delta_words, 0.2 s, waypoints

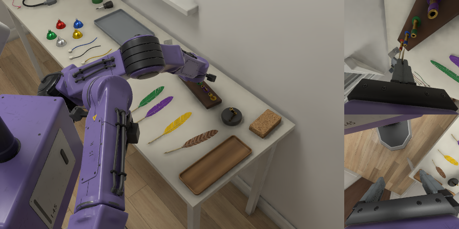R -141 661 441, 0 100 0, 10 0 99, 94. L 9 857 990, -18 60 78, -61 55 -57, 4. Camera 965, -3 76 65, 100 4 0

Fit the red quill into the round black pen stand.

R right 0 L right 16 up 17 near 36 tipnear 3 ccw 1 close 3
